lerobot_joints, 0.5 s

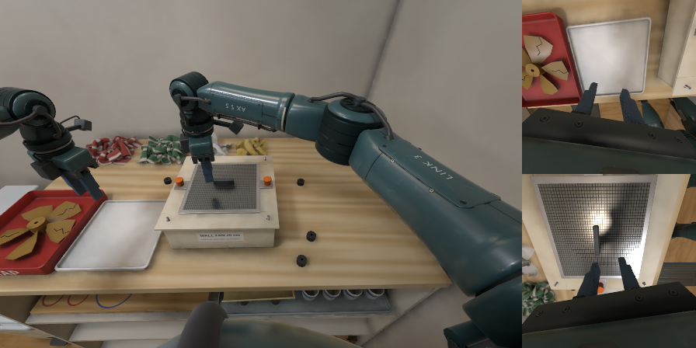R joints 91 0 -86 56 -92 93 -36, 548 23 185, 1 0 -100, -100 -1 -1, 34. L joints 92 47 -91 77 -89 91 0, 544 306 179, 0 0 -100, -50 -86 0, 42. Torso joints 416. Base. Camera 111 -19 533, 74 -17 -65, -22 -98 0
{"right_j1.pos": 90.6, "right_j2.pos": 0.5, "right_j3.pos": -86.5, "right_j4.pos": 55.9, "right_j5.pos": -91.9, "right_j6.pos": 93.0, "right_j7.pos": -35.5, "right_grip.pos": 31, "left_j1.pos": 92.4, "left_j2.pos": 46.8, "left_j3.pos": -90.9, "left_j4.pos": 77.4, "left_j5.pos": -88.8, "left_j6.pos": 91.4, "left_j7.pos": 0.4, "left_grip.pos": 38, "t1.pos": 415.7, "forward.pos": 0.0, "left.pos": 0.0, "turn_left.pos": 0.0}

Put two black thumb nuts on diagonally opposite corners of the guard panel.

{"right_j1.pos": 90.6, "right_j2.pos": 0.4, "right_j3.pos": -86.5, "right_j4.pos": 55.7, "right_j5.pos": -91.9, "right_j6.pos": 92.9, "right_j7.pos": -35.6, "right_grip.pos": 31, "left_j1.pos": 92.4, "left_j2.pos": 46.7, "left_j3.pos": -90.9, "left_j4.pos": 77.2, "left_j5.pos": -88.8, "left_j6.pos": 91.4, "left_j7.pos": 0.3, "left_grip.pos": 38, "t1.pos": 415.7, "forward.pos": -4.9, "left.pos": -44.4, "turn_left.pos": 7.2}
